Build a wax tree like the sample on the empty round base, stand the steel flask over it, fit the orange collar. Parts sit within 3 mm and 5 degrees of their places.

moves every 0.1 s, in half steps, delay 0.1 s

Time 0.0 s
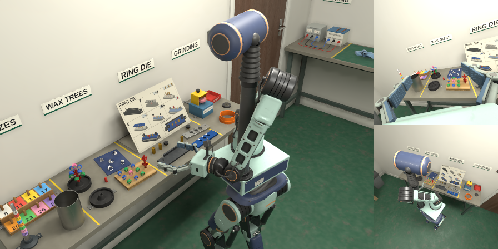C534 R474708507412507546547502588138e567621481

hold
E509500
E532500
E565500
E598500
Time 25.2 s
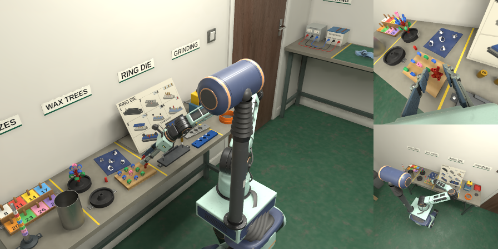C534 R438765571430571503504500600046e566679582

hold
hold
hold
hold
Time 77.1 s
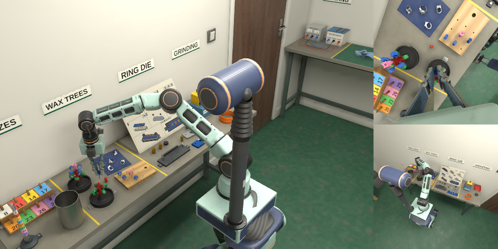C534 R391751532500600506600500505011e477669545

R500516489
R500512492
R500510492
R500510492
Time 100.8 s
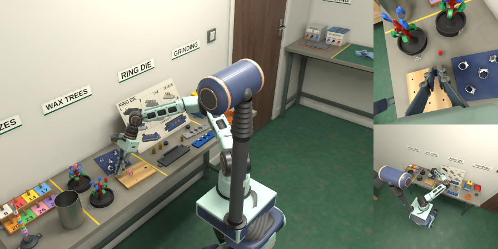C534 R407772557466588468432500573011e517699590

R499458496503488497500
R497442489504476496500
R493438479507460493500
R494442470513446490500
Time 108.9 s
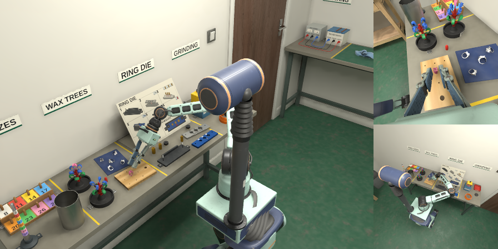C534 R425765561450573453431500573023e547706594

hold
hold
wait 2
R500516494
R497532489
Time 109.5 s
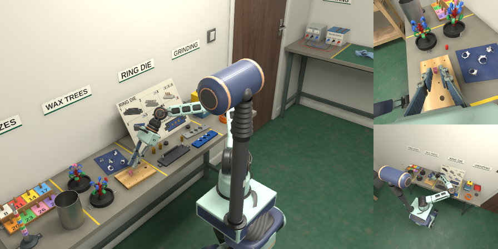C534 R425765561451573453431500572023e547706594

R492536483
R486530483
R489522488
R490516493
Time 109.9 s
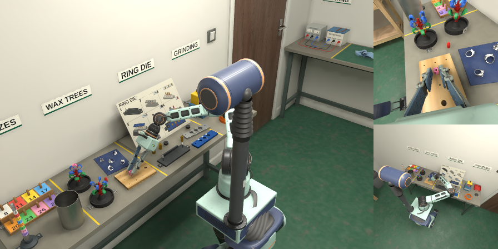C534 R423772557451573453431500572023e545709595

hold
hold
hold
hold
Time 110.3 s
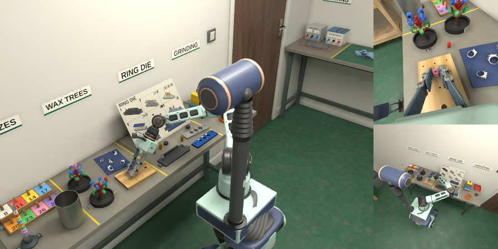C534 R422774557451573453431500572023e543710595

hold
R500500500500500500491
hold
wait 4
R501492499
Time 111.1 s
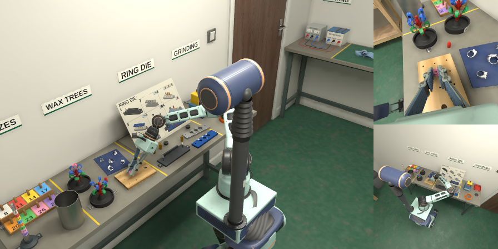C534 R422774556451573453431500572015e543710595

R501482499
R500476500
R497474497
R490460490
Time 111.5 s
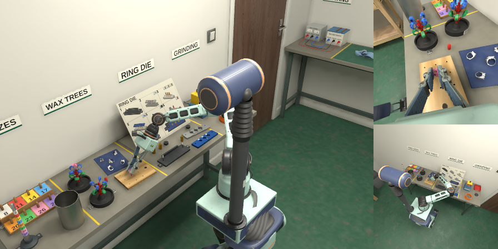C534 R422770556451573453431500573015e544708595

R481444477500498500500
R466430461500496500500
R450420445500494500500
R445422439500494500500
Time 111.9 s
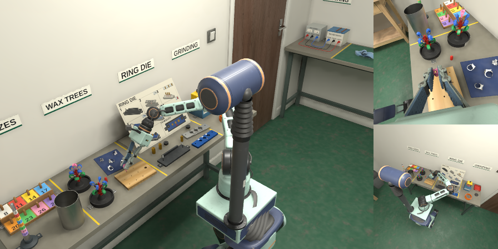C534 R417757550452573452430500571015e539701594

R445428436500494500500
R455446447500494500500
R464462459
R477478475500498503500
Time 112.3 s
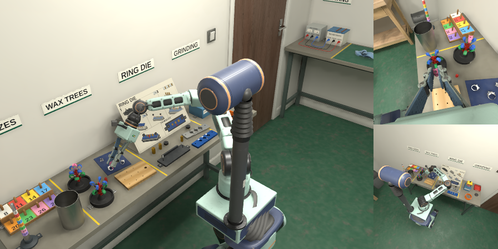C534 R406743538455574450427500568015e525693590

R486492486500498503500
hold
hold
hold
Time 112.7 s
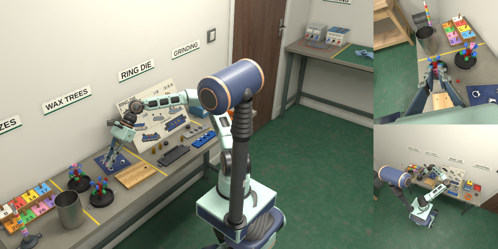C534 R403741535454574450426500567015e521691589

hold
hold
R488500484
R473498468
R462504454499500499500
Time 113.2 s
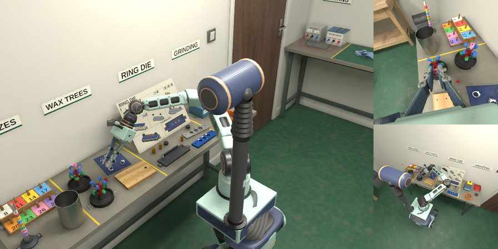C534 R402741534454573450426500567015e520691588

R459510451
R466524458
R477532473
R489528488
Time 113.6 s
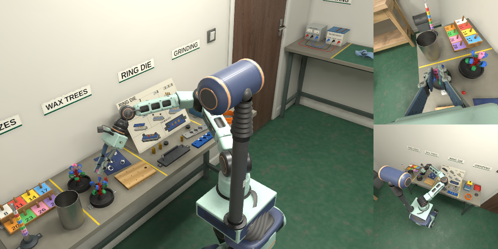C534 R394744524455573449426501567015e510691585

R497518497
R501516499
R501516501
R501514501
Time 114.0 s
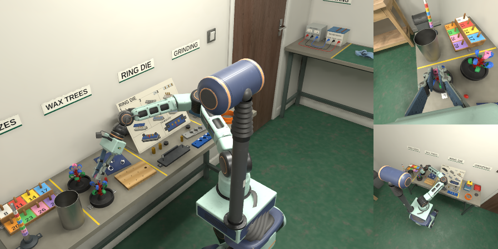C534 R393749522455573449426500567015e508693585

R500512500
R500508500
hold
hold
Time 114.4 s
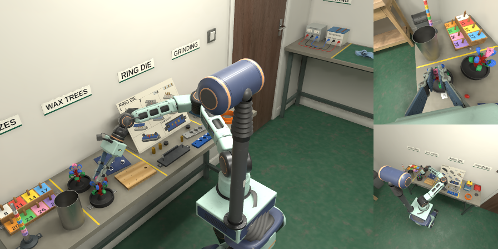C534 R393751522455573449426500567015e508694585

hold
hold
hold
R500500500500500500540
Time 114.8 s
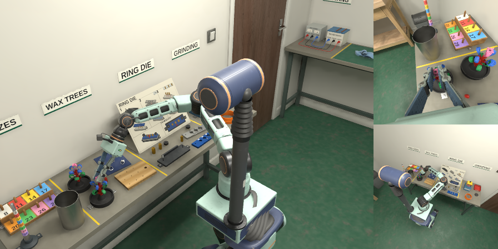C534 R393751522455573449426500567015e508694585

R500500500500500500540
R500498500500500500540
R500498500500500500540
R500500500500500500540
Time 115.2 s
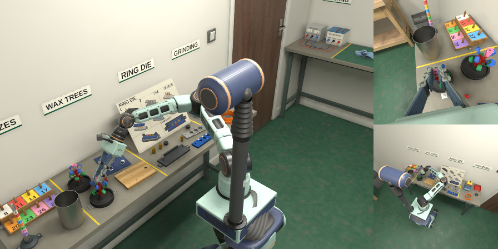C534 R393751522455573449426500567015e508694585

R500500500500500500540
R500500500500500500540
R500500500500500500540
R500500500500500500540
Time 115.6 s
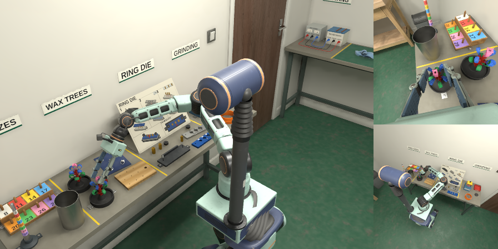C534 R393751522455573449426500567056e508694585

R500500500500500500540
R500500500500500500540
R500500500500500500540
hold
